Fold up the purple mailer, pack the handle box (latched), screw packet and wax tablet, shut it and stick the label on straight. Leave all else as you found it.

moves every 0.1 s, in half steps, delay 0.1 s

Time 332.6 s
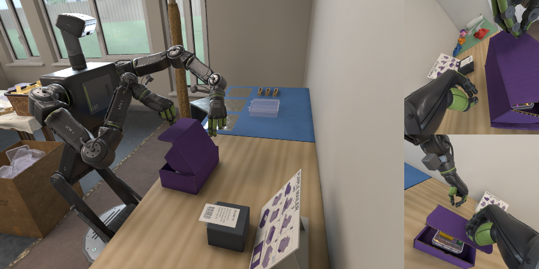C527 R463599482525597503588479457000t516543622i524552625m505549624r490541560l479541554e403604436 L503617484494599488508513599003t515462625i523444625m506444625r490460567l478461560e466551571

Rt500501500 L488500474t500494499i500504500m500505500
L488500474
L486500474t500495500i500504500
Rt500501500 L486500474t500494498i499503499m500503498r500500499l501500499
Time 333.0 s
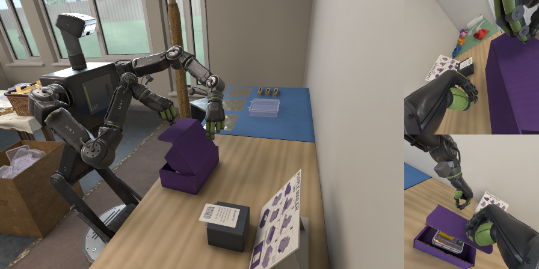C527 R463599482525597503588479457000t516543622i524552625m505549624r490541560l479541554e403604436 L501618479494599488508513599000t515459624i524447625m506448625r490460567l478461560e466551566

Ri499498499m500500501 L486500474t501486495i498506498m499506497r500500497l501500497
L488498474t500495498i500502499m500502499
L488498474i500502499r500500497l500500497
L486500474r500500497l500500498
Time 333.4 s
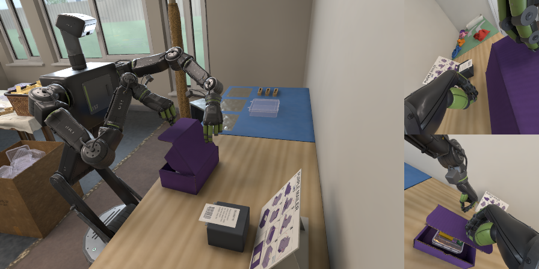C527 R463599482525597503588479457000t516543623i524552625m505549625r490541560l479541554e403604436 L498618473494599488508513599000t515456624i523448625m506449625r490460564l479460558e465552562

L486500478r500500497l500500498
L492498490r500499498l500499498
Ll500499499
Rm500500499
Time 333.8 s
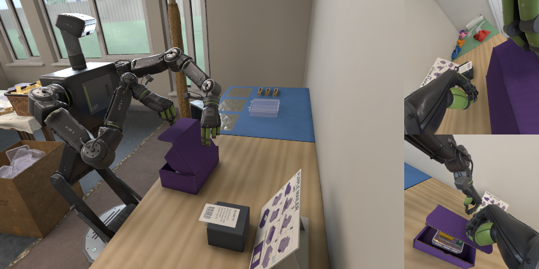C527 R463599482525597503588479457000t516543623i524552625m505549625r490541560l479541554e403604436 L496618468494599488508513599000t515457624i524448625m507449625r490460561l479460555e465552558

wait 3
R496498500
Rm501499501
R496498500
Rm500499500
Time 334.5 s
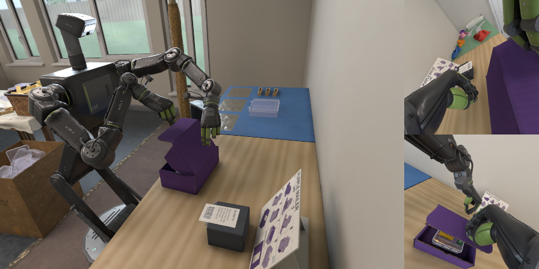C527 R463599482525597503588479457000t516543623i524552625m506549624r490541560l479541554e403604436 L496618468494599488508513599000t515457624i524448625m507449625r490459561l479459555e465552558

hold
hold
R484518506 L481504507
R465550515498500495500 L459514517
R459560517495502491500 L455518521
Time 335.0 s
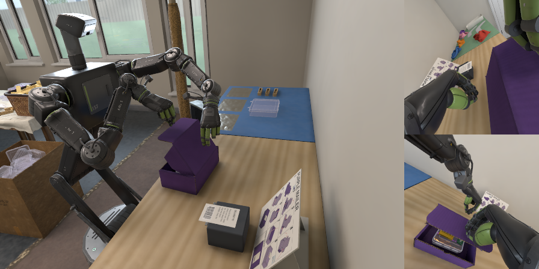C527 R462600482525597504588479457000t516542623i524552625m506549625r490541560l479541554e402605436 L495619469494599488508513599000t515457624i524448625m507449625r490459561l479459555e465551559

R467550514494502489500 L463518518
R477546511493502486500 L473516512
R481548509492502483500 L481514509
R487548505490504478500i500499500e465524486 L483514508
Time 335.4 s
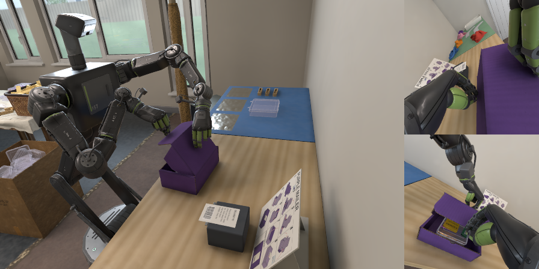C527 R455612485534594499585469457000t516542623i523551625m506549625r490541560l479541554e395614434 L487623472494599487508513599000t515457624i524448625m507449625r490459561l479459555e465549565

R495548502490504473500e465520486 L484512506
R500548500488504473500e465522490 L487512505502500501500
R505542498487504472500e469520495 L487512505
R511538496486506469500e473516496 L487512505
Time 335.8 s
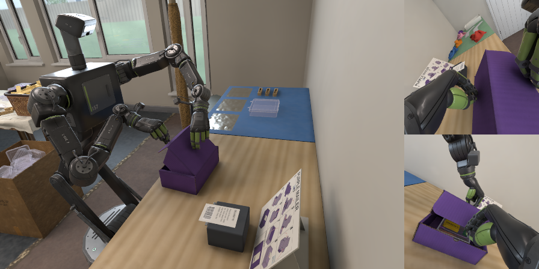C527 R454623485550586491576451458000t516542623i523550625m506548624r490541560l479541554e387619432 L485625473494599487507513599000t515457624i524448625m507449625r490459561l479459555e465549566

R516536494486506467500i500501500e478514499 L487512505
R519532493486506467500 L487512505
R519526491487504470500t500502499 L487512505
R511520494489504475500 L489512506
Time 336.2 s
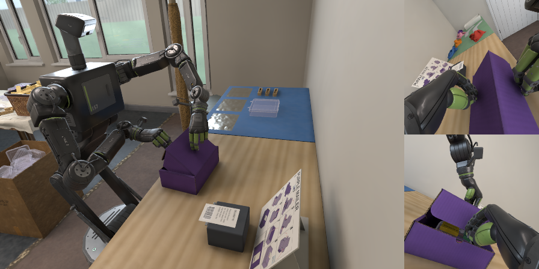C527 R458631484568570480560430462000t516541623i523550624m506548624r490541560l479541554e382623432 L484626474494599487507513599000t515457624i524448625m507449625r490459561l479459555e466549566

R500514500491504481500 L486514507
R492510503496502489500 L484516506
R489508504i501501501 L484518506
R492504503 L487516505
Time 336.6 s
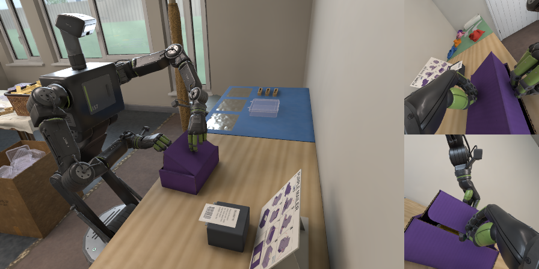C527 R459635484577558474549420466000t515541623i523550624m506548624r490541560l479541554e380625434 L482628475494599487507513599000t515457624i524448625m507449625r490459561l479459555e466549567

R497500503500500500500 Lt502483493i498508497m499508496
Lt504471486i496514494m498513492r500499499
Ri500501500 Lt505467482i496516492m498516490r500499498l500500498
Lr500500497l500499498
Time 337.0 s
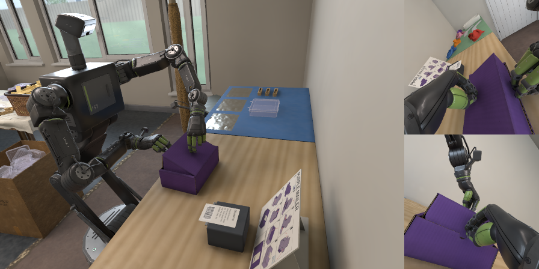C527 R458635484577558474549420466000t516541623i524550625m506548624r490541560l479541554e379626434 L481629475494599487507513599000t515455623i523449625m507449625r490459560l479459555e466550567

R497502501 L495508502i498517492m497515491r499499497l500499498
R491506505 L491514505l500499498
R481502507 L489520506t505470483r500499498
R471490506e497500497 L489522506r500499499
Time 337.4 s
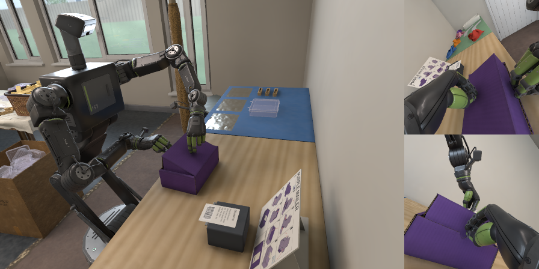C527 R457636484577558474549420466000t516542623i524551625m506548624r490541560l479541554e379626434 L481631475494599487507513599000t515453623i523448625m505451624r490458557l478458552e466550567

R462480502e493498492 L489522506
R454472499i499499500e471512496 L489522504
R463478499e467516500 L492520503
R483490499 L492520503t503479489i497513494m500510494r500499498l500499498
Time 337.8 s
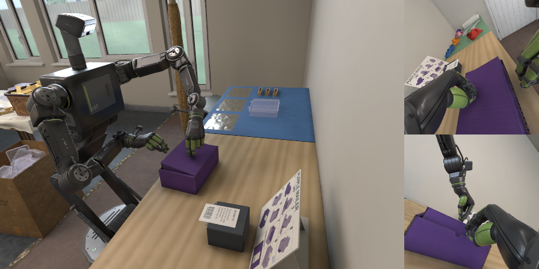C527 R449633485577558474549420466000t516542623i524552625m506548625r490541560l479541554e375628434 L480634476494599487507513599000t515452623i523448625m505451624r490457556l478458551e466552567

R496498500i500498499 L495518502t502488494i499508497m500505497
L495518502t502486493i499509496m500506496
L497516503t504474485i497516493m499512493l500501501
L497514503t504471484i495517492m500514492r500500501
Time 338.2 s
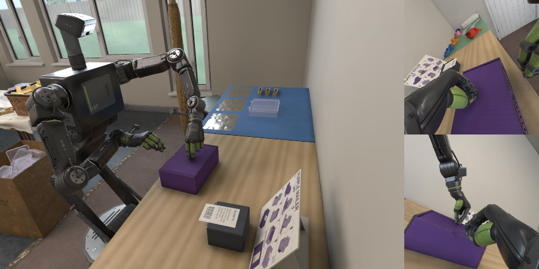C527 R447632485577558474549420466000t516542623i524551625m506548625r490541560l479541554e373629434 L479638476494599487507513599000t515453623i524448625m505451624r490456554l478457549e467554567

L497494503i494515493m499513493l501501501
L496466505t503476486i493511495r500501501
L500456500i496514493
L497474501t506478486i499515492m500505498
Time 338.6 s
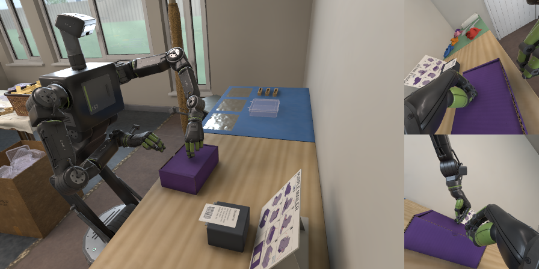C527 R447632485577558474549420466000t516542623i524551625m506548625r490541560l479541554e373629434 L479635476494599488507513599000t513447620i520450625m505458619r490456556l478458551e466552567

hold
Rt499502500 Li497513493
L500498500t503483491i496509496m500503499r499499499l500499499
Lt501492495i498505498m500499501r499499498l500499498
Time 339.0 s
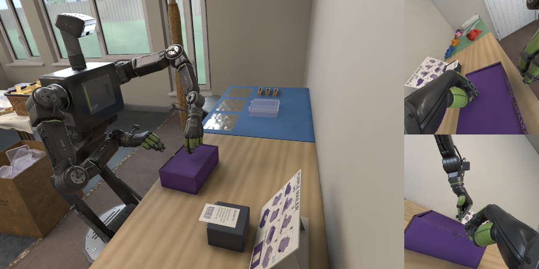C527 R447632485577558474549420466000t516542623i524551625m506548625r490541560l479541554e373629434 L478632476494599488507513599000t515444619i524453623m505459619r490457556l478458551e466550568

Lt500500499i500502500m500496503
L500498500t499508502i501499501m500492505r500499498l500499498
Lt498509503i500498502m500491506r500500501l500501501
Lt497508502r500501503l501502503
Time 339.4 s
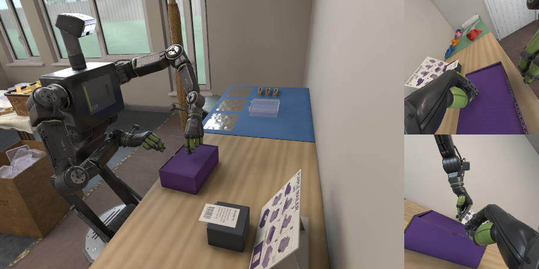C527 R447632485577558474549420466000t516542623i524551625m506549625r490541560l479541554e373629434 L479632476494599488507513599000t516446619i525451625m505458620r490456554l478457549e466550568

Lt497508502r500502505l501502505
Li500499500
R499494493 L502494501501502498500t496508502i501499500m499491506r500501503l501501503
R499480464498500499500 L520480505507506494500
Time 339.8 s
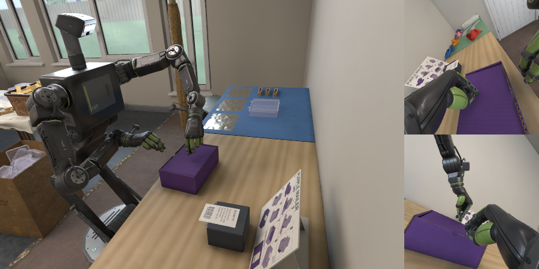C527 R447632485577558474549420466000t516542623i524551625m506549625r490541560l479541554e373629434 L479632476494599488507513599000t516447619i525450626m505459620r490458558l478459553e466550568

R504470434497498501500 L535466510514508493500t496508502i501498501
R517482415497498501500t499499500i499500500m500502500r500500502l500500501 L542460510517510492500i501497501
R529496412496498500500t499494500i500505500m501507500r500499504l501498503e474444433 L538464509514510493500t495508502
R536502411495496502500t499491501i500507501m501510501r500499505l500498503 L523478506509506495500t495508501i501498500
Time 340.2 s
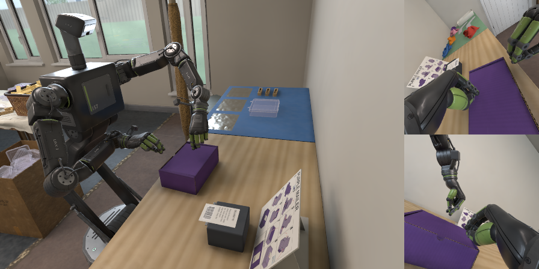C527 R449628473577558474550420467000t516542623i524552625m506549625r490541560l479541555e368622423 L486627478498600496514504599000t516448619i526449626m505460620r490458560l479460554e465546564

R538504412497496503500t499490501i500508500m500510501r500499503l500499504
R537506414497498501500t500494501r500500502l500500502 Lm498489506
R537506414496496500500t500496500i500505500m500504500e477454463 L497496503t494507501i502496501m498489507
R538506412495496502500t500498500i500503500e482454467
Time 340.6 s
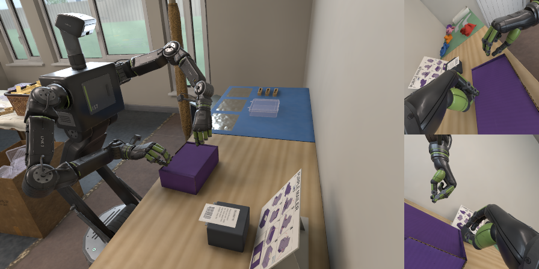C527 R458629452577559474552419471012t515532624i524559625m506560625r490540565l478539559e362611412 L489624479500600501516500599000t516450618i526451625m505461619r490458560l479460554e464545563

R538504412495498502500t500497500i500504500m500503500e485462475 Li503495501
R537504414496498500500i500502500e487470481
R538504412496496500500t500497500i500503500m500504500e491474485
R538504412495496502500e496478489
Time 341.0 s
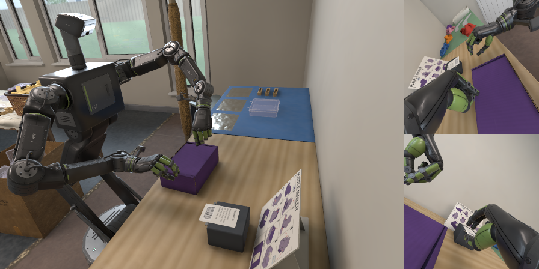C527 R467631432577558474553419475019t515530624i524564625m506563625r490540566l479539559e359602406 L489624479500600500516500599000t516450617i527451625m505462618r490458560l479460554e464545563

R537504414495496502500t500497500i500504500m500504500e503482493
R538510416 Li502495501
R538518423497498503500t500497500i500503500m500503500 Lm497488508
R534528441497498503500
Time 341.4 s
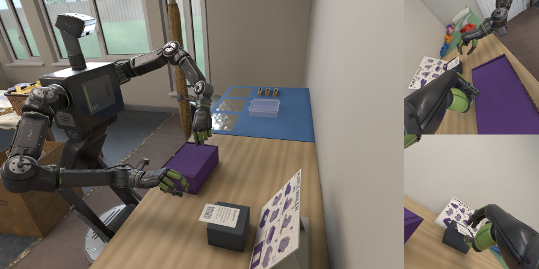C527 R476633412577559474555419479026t515527624i524567625m506567625r490540566l479539559e359598404 L489624479500600500516500599000t516450617i527451625m505462618r490458560l479460554e464545563

R529536461497498501500i500501500 Lm497487508
R520534485498498499500i500501500
R510524498
R503512503
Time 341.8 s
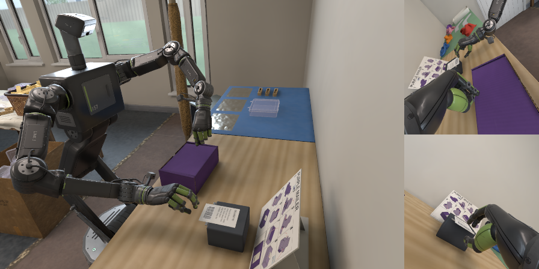C527 R482640402577559475556419482029t514525624i524569625m506569625r490540566l479539559e363601406 L489624479500600501516500599000t516450617i527451625m505461619r490458560l479460554e464545563

hold
R499496502
Lt494507502
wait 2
R500496504 L498498504
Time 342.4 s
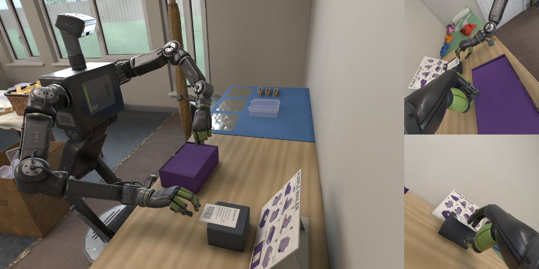C527 R483642402577559474556419482030t514525624i524570625m506569625r490540566l479539559e364603407 L489624479500600500516500599000t516450617i527451625m505461619r490458560l479460554e464545563

hold
L500498504m496487508
hold
R499496502 L498498504
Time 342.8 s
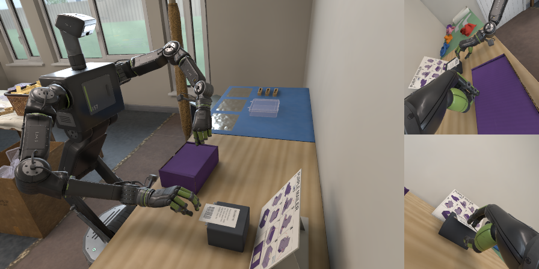C527 R483642403577559474556419482030t514525624i524570625m506569625r490540566l479539559e364603407 L489624479500600500516500599000t516450617i527451625m505461619r490458560l479460554e464545563

hold
R509492495e517494501 Lm499497501
R526488488 Li501496501
R538490484 Lt501488496i498503499m501507496r500500501l500500501
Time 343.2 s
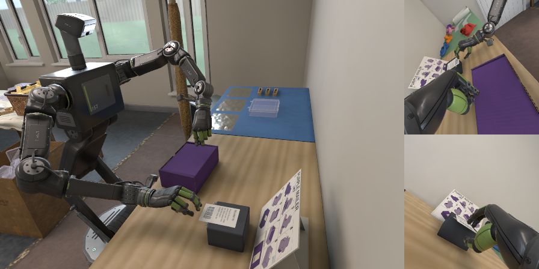C527 R485641401577559474556419482030t514525624i524570625m506569625r490540566l479539559e365602407 L489624479500600500516500599000t510456619i527450626m501449627r490458560l479460554e464545563

R542496486 Lt503476489i496510496m502514492r500500499l500499500
R531498490 Lt504473486i496512494m500515491r500499498l500499498
R514496498 Lt501482491i498504498m501514492
Lt499491495i500497501m492509495r500499497l500499498
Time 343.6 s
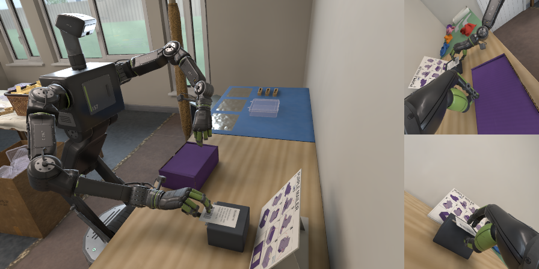C527 R493641398577559475556419482030t514525624i524570625m506569625r490540566l479539559e372602410 L489624479500600500516500599000t513452619i524458623m509448627r490458559l478459553e464545563

Ri500499500m500499500 Lt499499499i502493503m493504498l500499498
Rt501504501i500495500m500495500 Lt498506501i502492503m494502499r500499498l500499498
Lr500500499l501500500
Ri500495500m500495500 Lt499504501i500498501r500501501l501501502
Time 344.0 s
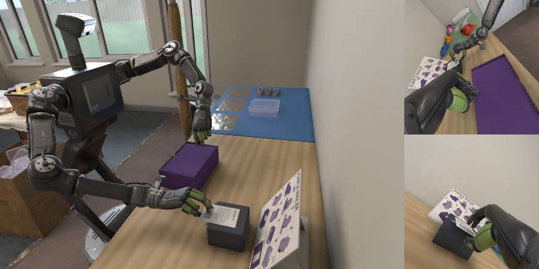C527 R493641398577559474556419482025t515526624i524567625m506567625r490540566l479539559e372602410 L489624479500600500516500599000t511454619i526450626m502448627r490457556l478458551e464545563

Rt500505500i500495500m500495500 Lt500495498i498503499m500504498r500501503l501501503
Rt500505500i500495500m500495500 Lt501482492i496510495m500510494
Rt500506500i500495500m500495500 Lt503472485i495515492m500516490r500500501l501500500
Rt500506500i500495500m500495500 Lt502482491i497507496m502511494r500499497l500499498
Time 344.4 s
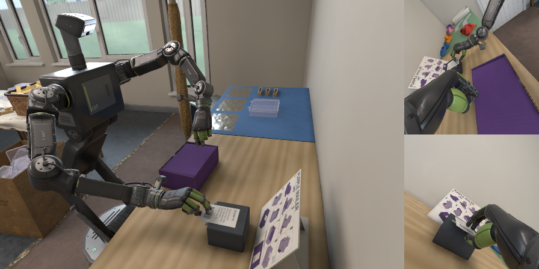C527 R493641398577559474556419482013t515532625i524561625m506560626r490540566l479539559e372602410 L489624479500600500516500599000t511451618i523455624m501449626r490458559l479459554e464545563

Rt500506500i500495500m500495500 Lt499493496i501501500m500508496r500499497
Rt500506500i500494500m500494500 Lt501502500i505497502m497507497l500500498
Rt500506500i500494500m500494500 Lt500508502i504494503m503504498r500499498l500499498
Rt500502499i500498499m500499499 Li502495502r499500500l501500500
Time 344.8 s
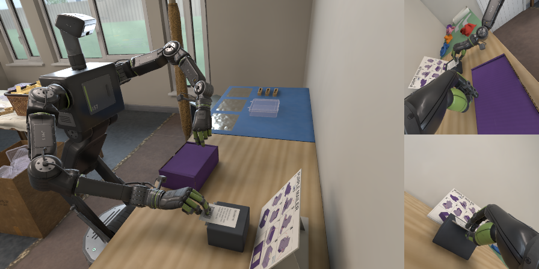C527 R493641398577559474556419482002t515538625i524555626m506555626r490540566l479539559e372602410 L489624479500600500516500599000t510451618i523454624m500446628r490457556l478459551e464545563

Rt500507497i499498498m500497497 Lr500501502l501501502
R499500502t501511495i498496497m500495496r500500497l501501498 Lt499502501r500502503l501501503
Rt501511496i498494498m500494497 Lt499501501i499500500r500501503l500501503
Rm499493497r500500497l501500497 Lt499509502i500500501m501501500r500502508l500502507
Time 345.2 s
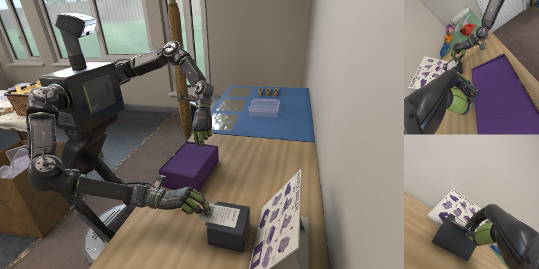C527 R493640398577558474556419482000t516541624i524555625m507555625r490540564l479539558e372602410 L489624479500600500516500599000t510455619i524450626m503448627r490458558l479459553e464545563

R497490503t500508497r500500497l500500498 Lt499509502
R494474504l500500498 Lm501502500
R494470504t501508497r500500497l500500498 Lt501505502r500500502
R494480504 Lt502503502i500499500
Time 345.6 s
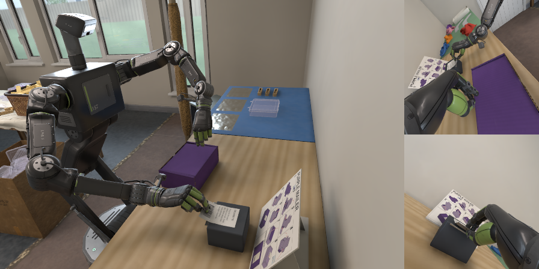C527 R492638398577559474556419482000t515542623i523553625m506553625r490540561l479540555e372601409 L489625479500600501516500599000t509464621i524450626m504450627r490460566l479461559e464545563

Ri499495498m500496498r500501497l500501498 Lt503505501i499500500m501500499
Lt504490497i498506498m501506496r500500498l500500499
Rr500501498l500501498 Lt505477491i497510495m500512492r500500497l501500497
Lt505470486i496514492m499515490r500500497
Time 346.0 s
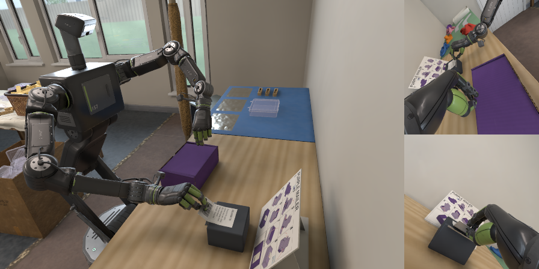C527 R492636398577559474556419482000t515542623i523553625m506553625r490541558l478541553e371601409 L489624479500600500516500599000t513463621i523454624m505453624r490460565l478461559e464545563

Rr500501498l500501498 Lt503480491i497509495m498510493r500500497l501499497
Re497514505 Lt502489496i499504498m497506497r500500497l501499497
Re492530512 Lt501498499i501500500m497502499r500500497
Rr499502499e490538517 Lt501506502i501496502m498498501r500500497l500500498
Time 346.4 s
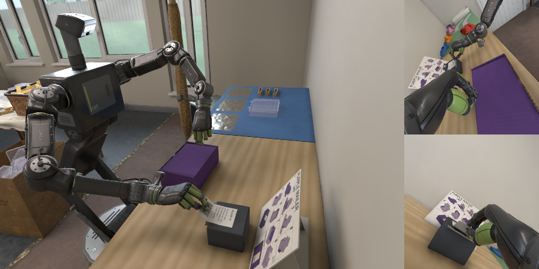C527 R492636398577559474556419482000t515542623i523553625m506553625r490542556l478542551e370602409 L489624479500600500516500599000t513459620i523455624m506453624r490460561l479460555e464545563

Re491538520 Lt501507502r500499497l500500498
Re493538521 Li500498501r500499498l500499499
Re494538523 Lt501496499i499503499m500502499r499498500l500499500
Re495538526 Lt502482493i497510495m499509494
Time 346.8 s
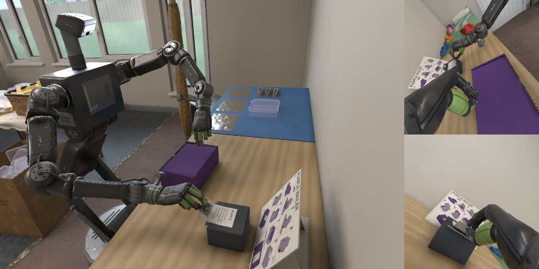C527 R492637398577559475556419482000t515542623i523553625m506553625r490543555l478542551e368610413 L489624479500600500516500599000t514465622i523451625m505451625r490459558l479460553e464545563

Re496538527 Lt504471487i496515492m499514491r500499500
Re498536528 Lt503479490i497511494m501509494r500499497l500499498
Re501534531 Lt502490496i499507497m501503498
Re502530529 Lt500500499i502504498m499500500
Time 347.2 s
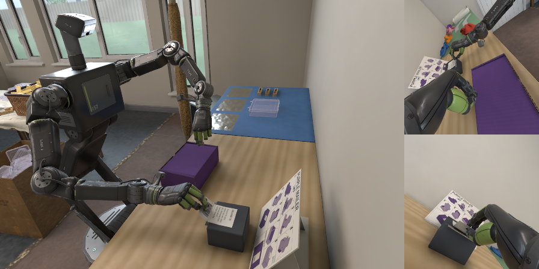C527 R492637399577559475556419482000t515542623i523553625m506553625r490543555l478542551e366618418 L489624479500600500516500599000t515457620i519451625m506455623r490458557l478459552e464545563

R497496501 Lt499508502i504500500m499496502r500499498l500499498
Lt499510503i501498501m501495503r500499499l500500499
Lt499508502r500500501l501501501
R499496502 Lt500501501i500501500m501500500r500501503l501502503
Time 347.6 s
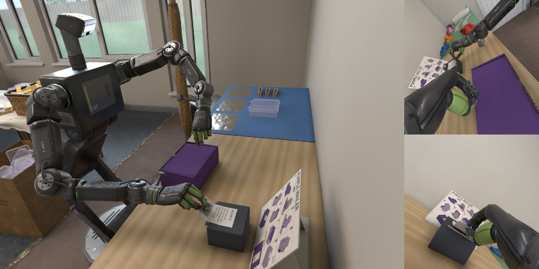C527 R492636398577559475556419482000t515542623i523553625m506553625r490543555l478542551e366621421 L489624479500600500516500599000t514464622i524450626m505451625r490457555l478458550e464545563

Rt500507498 Lt502485495i498509496m500507495r500501504l501501503
R497480505 Lt504473489i496514493m499513492r500500502
R492442514499502497500 Lt504474487i496513493m499513492r500500499l500499499
R483422532 Lt502482492i496508496m499509495r500499497l500499498
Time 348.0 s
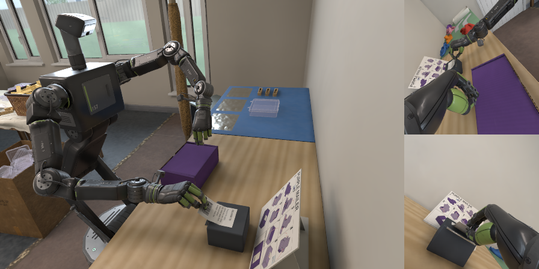C527 R492634399577559474556419482000t515542624i523553625m506553624r490543555l478542551e366620420 L489624479500600500516500599000t515458620i525455624m506454623r490458559l479459553e464545563

R474434561498502495500 Lt501492496i498504498m498504497
R471454583496502489500e481504498 Lt500501500i501501500m499500500r499499498l500499498
R470470594494502489500 Lt500509502i501497501m499496502r499499498l500499498
R471476597494504489500 Li500497501r500500499l500500499
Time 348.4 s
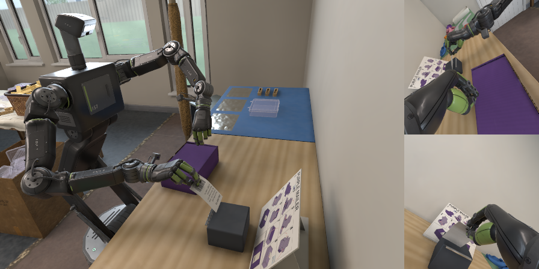C527 R486621413580553472550415483000t515541624i523553625m506553624r490543555l478542551e361616415 L489624479500600500516500599000t515459620i524452625m505453623r490457556l478458551e464545563

R471478601497504488500 Lr500501502l501501502
R472478599497502488500e503534532 Lt501493498i499504498m500504498r500501504l501502504
R471480597494502489500e506532534 Lt502479492i497511495m500510494r500501503l501501503
R471480597494504489500e510534540 Lt504471487i496515493m499514491r500500501l500500501
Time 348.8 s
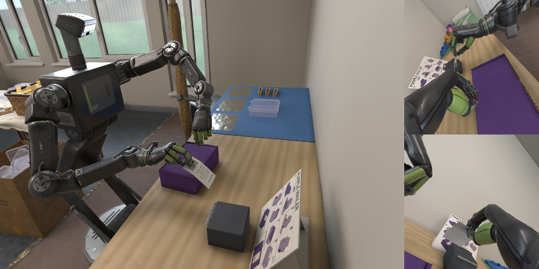C527 R480616434583545468543411484000t515541624i523553625m506553624r490543555l478542551e360623421 L489624479500600500516500599000t515462621i523452624m505453624r490458558l478459553e464545563

R471480597496504489500 Lt503478490i496512495m499510494r500499498l500499498
R472480599496502489500 Lt502489495i498508496m500505497
R471482597494502489500 Lt500497499i503506498m498501500r500499498l500499498
R471488597495504487500e515532558 Lt499505501i504501500m498497502r500499498l500499498
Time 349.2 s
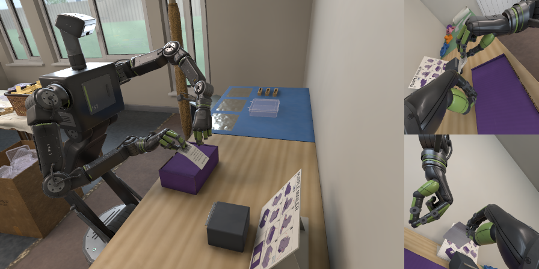C527 R474612455586537465535407486000t515541624i523553625m506553624r490543555l478542551e362631431 L489624479500600500516500599000t516457620i521451625m505455623r490457557l478458552e464545563

R472502595497504488500 Lt499510502i502498501m500495503r500499498
R477526580496502489500 Lr500500501l501501501
R485562546495502491500 Lt499503501i500501500m500498501r500502503l501502503
R491578520496502494500 Lt501486495i497508496m500507495r500502504
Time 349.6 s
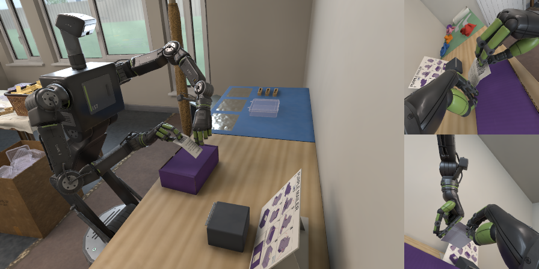C527 R469618474588528461525404489000t515541624i523553625m506553624r490543555l478542551e362639445 L489624479500600500516500599001t514466622i524449626m505450625r490457557l478459552e464545563

R492560507500500500500 Lt503473489i495514493m499513492r500501501
R491532505503500503500 Lt504474488i496513493m500513492r500499499l500499499
R493514501503500503500 Lt503483492i498509495m499508495r500499497l500499498
Lt501492496i501506497m497504497
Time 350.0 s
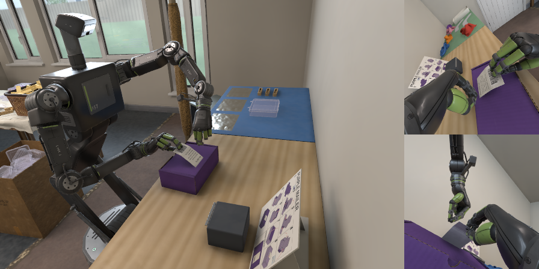C527 R467627475587528461526404488000t515541624i523553625m506553624r490543555l478542551e360640447 L489624479500600500516500599000t515458620i520452624m507454623r490458558l478459552e464545563

Lt501501499i502502499m497499500r500499498l500499498
Lt500509502i502497501m498496502r499499498l500499498
Lr499500500l501500500
Li501498501r500501502l501501502
